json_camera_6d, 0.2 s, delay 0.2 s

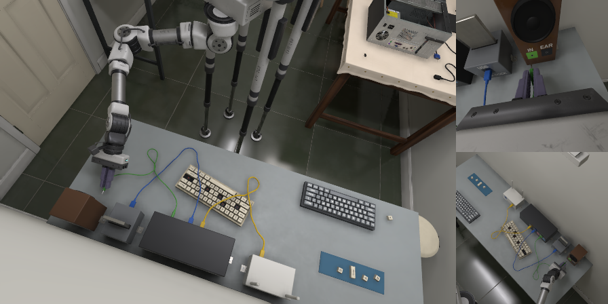R -442 116 884, -26 96 13, -96 -27 5, 8. Base. Camera 945, 10 -45 -89
{"arm": {"position": [-0.442, 0.116, 0.884], "rotation": [-0.084, 0.111, -0.990, -0.962, -0.269, 0.051], "gripper": 0.008}, "base": [0.000, 0.000, 0.000]}

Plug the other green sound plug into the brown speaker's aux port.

{"arm": {"position": [-0.448, 0.131, 0.890], "rotation": [-0.093, 0.110, -0.990, -0.955, -0.289, 0.058], "gripper": 0.000}, "base": [0.000, 0.000, 0.000]}
